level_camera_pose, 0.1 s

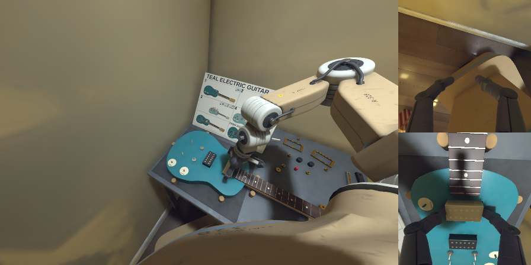R 131 525 258, -10 99 6, -51 0 -86, 64, tips 0 -42 146, 0 39 146. L -321 914 -164, 0 100 0, 22 0 98, 40, tips 0 28 146, 0 -28 147. Base. Head -20 49. Camera 1344, 0 75 66, 100 0 0
R533631315490599506449500414064t500500500i500500500 L420728209500600500522500598040t500500500i500500500 B500500500 E500500

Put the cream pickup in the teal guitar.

R533632315490599507449501414065t500498500i500502500
